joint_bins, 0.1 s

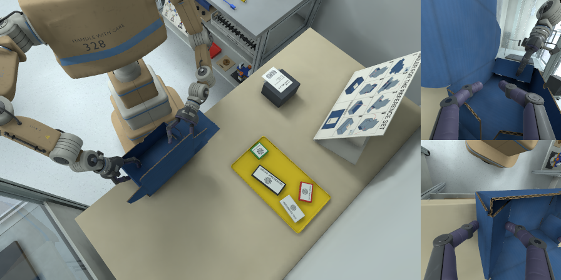R joints 98 24 -123 78 -39 19 46, 491 -162 853, 10 37 -92, -28 90 33, 45, tips 0 -29 145, 0 33 147. L joints 11 15 -24 93 -29 -4 118, 477 38 887, 63 -77 -12, -75 -64 16, 28, tips 0 22 146, 0 -23 146. Torso joints 491. Base. Camera 873 -12 1860, -33 17 -93, 48 88 -1

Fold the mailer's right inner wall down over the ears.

123 136 132 122 135 144 121 51 128 128 128 128 128 128 131 131 126 124 124 135 124 81 128 128 128 128 128 128 128 128 128 128
